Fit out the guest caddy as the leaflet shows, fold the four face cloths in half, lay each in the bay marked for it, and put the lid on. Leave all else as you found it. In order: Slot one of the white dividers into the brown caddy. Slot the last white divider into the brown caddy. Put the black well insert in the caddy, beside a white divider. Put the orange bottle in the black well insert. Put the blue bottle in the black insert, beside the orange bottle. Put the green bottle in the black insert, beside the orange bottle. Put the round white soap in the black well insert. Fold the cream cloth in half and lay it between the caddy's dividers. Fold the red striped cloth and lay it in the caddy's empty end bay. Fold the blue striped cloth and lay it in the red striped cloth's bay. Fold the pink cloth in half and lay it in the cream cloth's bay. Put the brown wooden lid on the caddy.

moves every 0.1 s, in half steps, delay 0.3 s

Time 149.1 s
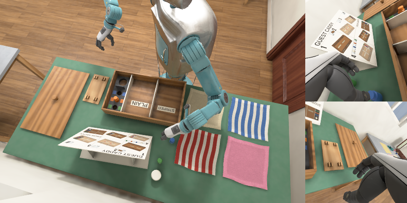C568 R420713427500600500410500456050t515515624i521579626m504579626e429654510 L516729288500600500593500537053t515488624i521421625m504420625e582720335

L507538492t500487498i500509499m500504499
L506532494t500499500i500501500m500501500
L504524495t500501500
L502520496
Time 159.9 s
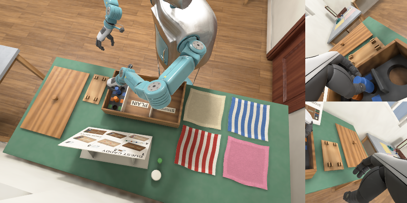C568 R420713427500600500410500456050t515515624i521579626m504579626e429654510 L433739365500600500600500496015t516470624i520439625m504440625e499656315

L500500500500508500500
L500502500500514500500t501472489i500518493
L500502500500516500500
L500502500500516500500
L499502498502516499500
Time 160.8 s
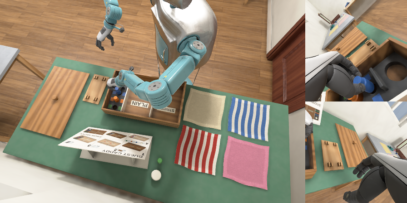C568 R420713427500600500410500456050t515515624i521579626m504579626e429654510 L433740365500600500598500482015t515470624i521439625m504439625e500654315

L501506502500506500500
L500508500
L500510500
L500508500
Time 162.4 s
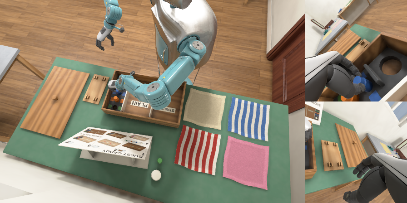C568 R420713427500600500410500456050t515515624i521579626m504579626e429654510 L433746365500600501596500472015t515470624i521439625m504439625e498657315

hold
R500500500 L500500500
L500500500
hold
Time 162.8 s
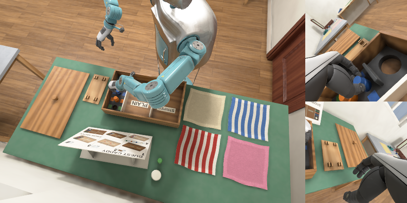C568 R420713427500600500410500456050t515515624i521579626m504579626e429654510 L433748365500600501596500472015t515470624i521439625m504439625e497656316

hold
hold
hold
Lt503474490
Lt501487496i500509497m500505498
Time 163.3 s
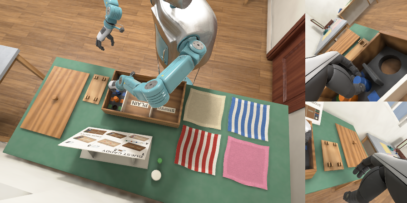C568 R420713427500600500410500456050t515515624i521579626m504579626e429654510 L433748366500600501596500472015t515470624i521439625m504439625e497656317

Lt500501500i500499500m500500501
Lm500499500
Lt500501500i499498500m500498500
Lt500501500i500498500m500497500
Lt500503500i500497500m500496500
Lt500507500i500492500m500492500
Lt500505500i500494500
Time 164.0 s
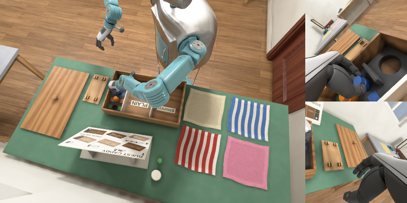C568 R420713427500600500410500456050t515515624i521579626m504579626e429654510 L433748365500600501596500472020t515472624i521437625m504438625e497656317

Lt500503500m500496500
hold
Lt500499500
hold
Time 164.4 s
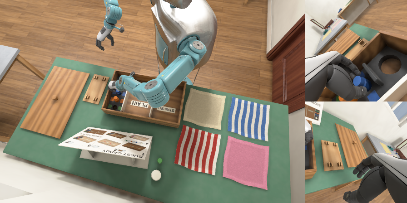C568 R420713427500600500410500456050t515515624i521579626m504579626e429654510 L433748365500600501596500472032t515477624i521430625m504430625e497656317

hold
L500492500
L500484500
L500476500
L500474500
L500468500
L502464499t500501500i500499500m500499500
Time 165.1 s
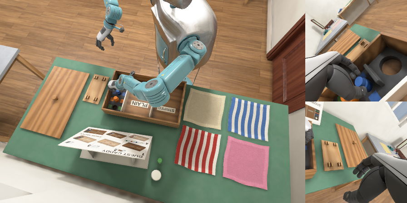C568 R420713427500600500410500456050t515515624i521579626m504579626e429654510 L433746365500600501596500472032t515477624i521430625m504430626e497654317

L502458499
L505454497e520468498
L512454489500496500500e529474490
L525460479500492500500t500501500i500499500m500499500
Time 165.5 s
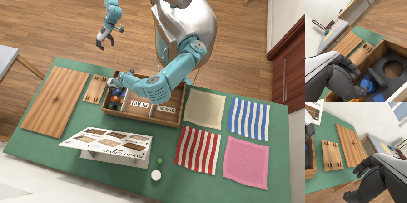C568 R420713427500600500410500456050t515515624i521579626m504579626e429654510 L433739365500600501596500472032t515477624i521430625m504429626e498649317

L540472465500482500500
L555486452500472500500t500502500i500498500m500498500
L565492441500468500500m500499500
L572494437499466498500m500499500
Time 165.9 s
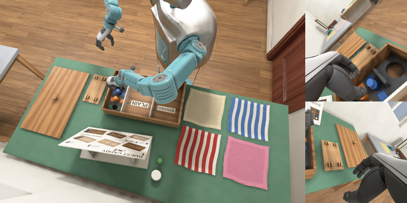C568 R420713427500600500410500456050t515515624i521579626m504579626e429654510 L437730362500600501597500476034t515478624i521429626m504429626e504643316

L574494436499466498500
L576494435499466498500t500501500i500499500m500499500
L576494435499466498500
L575496434499466498500t500502500m500499500
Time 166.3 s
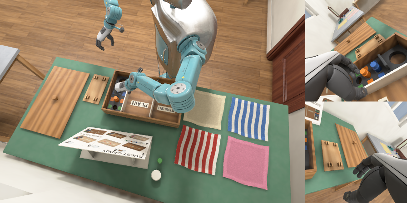C568 R420713427500600500410500456050t515515624i521579626m504579626e429654510 L451728350500600501600500499037t515479624i521427626m504427626e521645307

L575496434499470498500
L575496434499476498500i500499500m500499500
L572498440499484498500e636652519
L566500443499492498500e620664544
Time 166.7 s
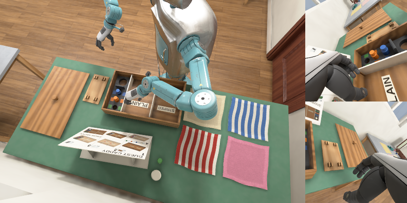C568 R420713427500600500410500456050t515515624i521579626m504579626e429654510 L466727337499600501597500523039t515480624i521426626m504426626e543652301

L569502439499494498500m500499500e604640565
L572500437499496498500
L579502433498496497500i500499500
L578500432498494497500
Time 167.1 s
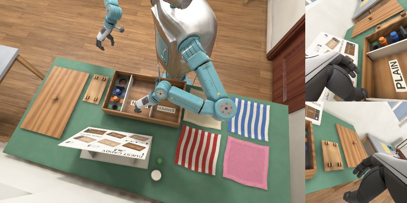C568 R420713427500600500410500456050t515515624i521579626m504579626e429654510 L481726325499600501594500533041t515481624i521425626m504425626e570680306

L574500432499494498500t501501500
L571500431499496498500
L564502431499496498500m500499500
L555504431499494498500t500501500e525502527
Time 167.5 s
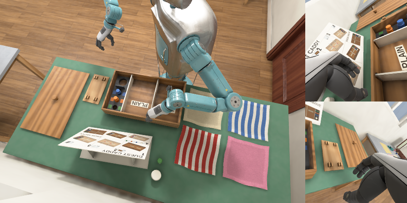C568 R420713427500600500410500456050t515515624i521579626m504579626e429654510 L496726312500600501593500536041t515481624i521425626m504425626e587699321

L541506430
L528508428497496499500
L514510425498496501500
L503512422
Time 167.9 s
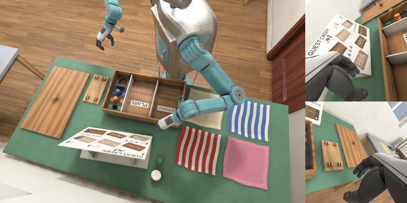C568 R420713427500600500410500456050t515515624i521579626m504579626e429654510 L509727298500600501592500539043t515482624i521424626m504424626e594703331

L492514422500498500500
L483516422499496498500
L478518422
L478518425
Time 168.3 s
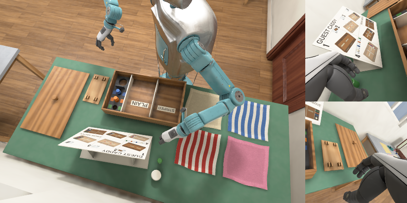C568 R420713427500600500410500456050t515515624i521579626m504579626e429654510 L511729282500600501591500541043t515482624i521424626m504424626e592702328

L479518436498498501500
L481518451
L480522465
L478524474
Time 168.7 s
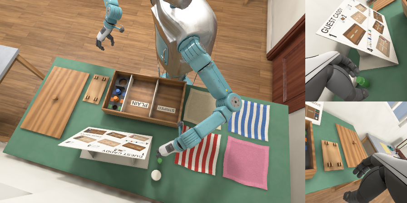C568 R420713427500600500410500456050t515515624i521579626m504579626e429654510 L507733267500600501590499543043t515482624i521424626m504424626e585698320

L479524480
L485520486e488486486
L488518491
L491514492
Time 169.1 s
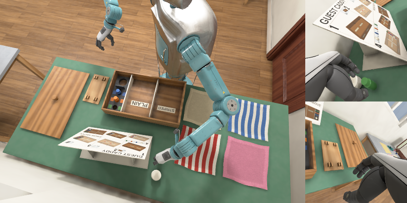C568 R420713427500600500410500456050t515515624i521579626m504579626e429654510 L503737259500600501590500543043t515482624i521424626m504424626e580695315

L491512492
L492510493
L494506497
hold
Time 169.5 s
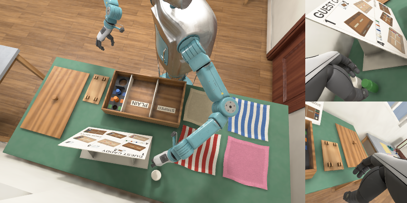C568 R420713427500600500410500456050t515515624i521579626m504579626e429654510 L501741257500600500590500543043t515482624i521424626m504424626e578693312

hold
L500508500
L500516500t500499500i500501500m500501500
L500520500
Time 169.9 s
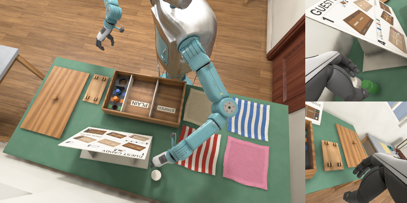C568 R420713427500600500410500456050t515515624i521579626m504579626e429654510 L500742257500600500590500543043t515482624i521424626m504424626e577692311

L500522500t500498500i500502500m500502500
L500524500t500496499i500503499m500502499
L499524498t500498500i500501500m500502500
L499522498t500497500i500503500
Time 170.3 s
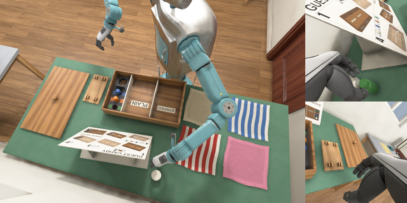C568 R420713427500600500410500456050t515515624i521579626m504579626e429654510 L500745257500600500590500543042t515482624i521425626m504425626e576693312

L500518500t500494500i500504500m500503500
L500510500t500501500i501500500m501500500
L500504500i500498500
Lm500499500
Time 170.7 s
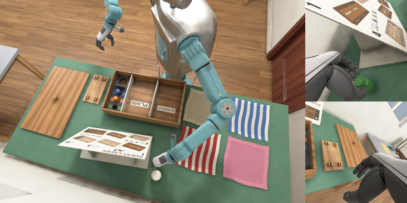C568 R420713427500600500410500456050t515515624i521579626m504579626e429654510 L500750256500600500590500543036t515479624i521428625m504427626e576694312

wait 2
Lt500496500i500505500m500505500
hold
Lt500496500i500505500m500505500
Lt500496500i500505500m500505500
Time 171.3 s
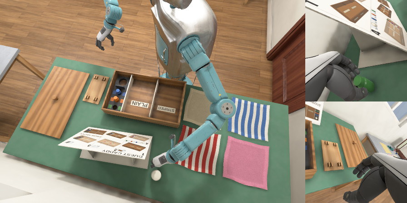C568 R420713427500600500410500456050t515515624i521579626m504579626e429654510 L499751256500600500590500543038t515480624i521427625m504427625e576694312

Li500505500m500505500
Lt500497500i500505500m500505500
Lt500497500i500505500m500506500
Lt500496500i500505500m500506500
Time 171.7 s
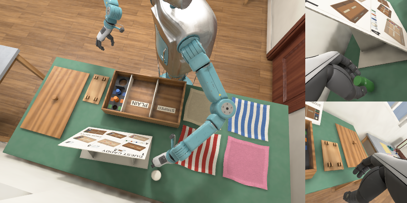C568 R420713427500600500410500456050t515515624i521579626m504579626e429654510 L500751256500600500590500543028t515476624i521433625m504433625e576694312

Li500505500m500506500
Lt500499500i500502500m500501500
Lt500488497i500507497m500503498
Lt502477492i499514494m500506496
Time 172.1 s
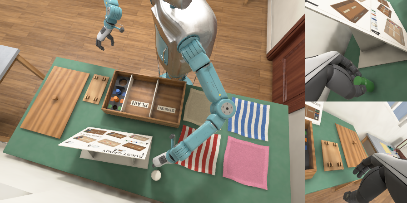C568 R420713427500600500410500456050t515515624i521579626m504579626e429654510 L499751256500600500590500543019t516473624i521438626m504439626e576694312

Lt503470488i499518492m501509495
Lt503472489
Lt502475491i499517493m501510496
Lt502481494i499514495m500508497
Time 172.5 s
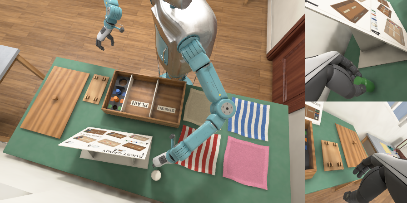C568 R420713427500600500410500456050t515515624i521579626m504579626e429654510 L500751256500600500590500543016t515472624i521440625m504440625e576694312

hold
hold
L501492502
L504486502
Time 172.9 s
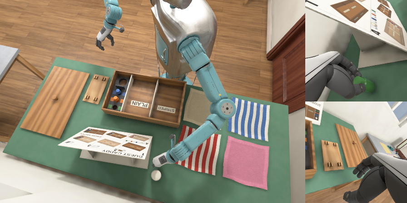C568 R420713427500600500410500456050t515515624i521579626m504579626e429654510 L500751256500600500590500543015t515471624i521440625m504440625e576694312

L506480503
L506478503
L507474505
L508470507
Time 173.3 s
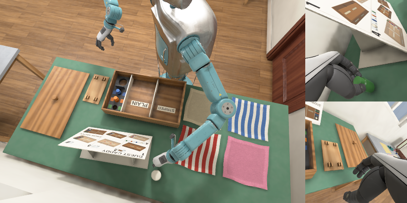C568 R420713427500600500410500456050t515515624i521579626m504579626e429654510 L500749257500600500590500543016t516471624i521440625m504440625e576694312

L512464509
L512458514
L514460524
L515462538500502500500
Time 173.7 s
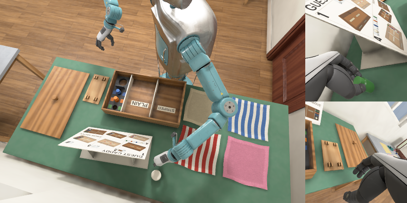C568 R420713427500600500410500456050t515515624i521579626m504579626e429654510 L501744258500600500590500543016t516471624i521440625m504440625e578694313

L518466555500504500500
L518466568501506497500t502479493i500515494m501508496
L521468576501506497500t502476492i499517494m501509496e535510533
L520466579502506499500t502473490i499519492m501510495e536510535
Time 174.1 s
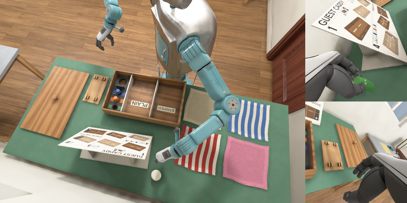C568 R420713427500600500410500456050t515515624i521579626m504579626e429654510 L504736263500600500590500543016t516471624i521440625m504440625e582695316

L515468579503506501500t503472489m501511495e530510531
L509472576502508499500i499519492
L497474571500508500500
L485478566502508499500
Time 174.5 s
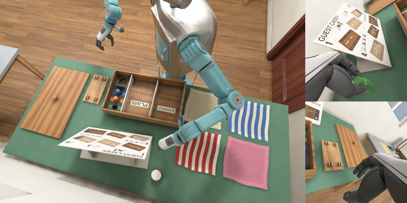C568 R420713427500600500410500456050t515515624i521579626m504579626e429654510 L508729277500600499592500539015t516471624i521440625m504440625e589698323

L473482562502510499500
L460488555502512499500
L447492552503512501500
L435494547501514502500t502475491i499517493m500510496
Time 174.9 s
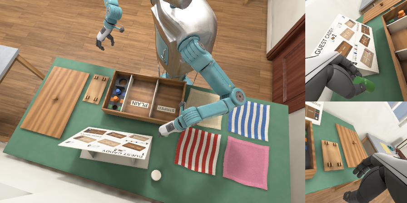C568 R420713427500600500410500456050t515515624i521579626m504579626e429654510 L508723292500600499594500535015t516471624i521440625m505440625e592700327

L427498545501514502500t502480494i499513495m500508497
L423500542500514500500t502479493i499514495
L422500541500512500500t502476492i499516494m500509496
L421498539501512502500t503473490i499518493m500510496
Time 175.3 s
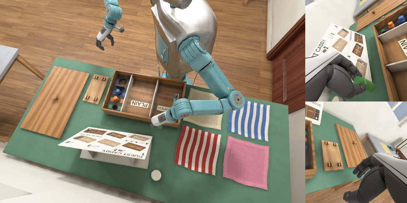C568 R420713427500600500410500456050t515515624i521579626m504579626e429654510 L498721303501600500596500526015t515471624i521440625m505440625e588697321

L421498539501512502500t503472489i499519492m501511495
L422500541501514502500m501511495
L422500541501514502500
L421500539501512502500
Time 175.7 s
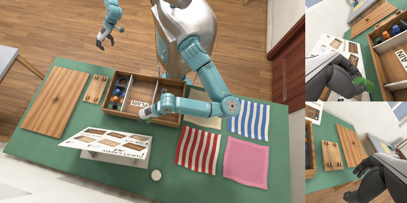C568 R420713427500600500410500456050t515515624i521579626m504579626e429654510 L482721312501600500598499517015t515470624i521440625m504440626e576686309

L419500540501512502500e401406485
L420500542501514502500e397426497
L421500543501514502500e399442505
L420498542499512503500
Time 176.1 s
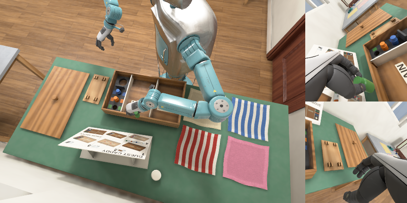C568 R420713427500600500410500456050t515515624i521579626m504579626e429654510 L465721320501600500600499508015t516470624i521440625m504440626e559664301

L420498542501512502500
L420498542501514502500
L424500540501514502500
L429502537501512502500
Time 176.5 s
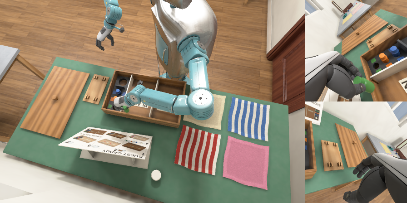C568 R420713427500600500410500456050t515515624i521579626m504579626e429654510 L449722328501600500600499499015t516470624i521440625m504440626e537651302

L445510529501510502500
L461518520499508503500
L476532511
L485540506t502479493i499515494m501509496
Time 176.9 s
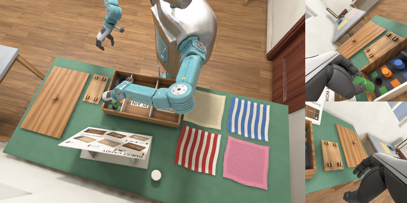C568 R420713427500600500410500456050t515515624i521579626m504579626e429654510 L433722336501600500599499489015t516470624i521440625m504440626e519646307

L495544503500500500500t502481494i499513495m501508496
L497540499
L499534498
L500530500
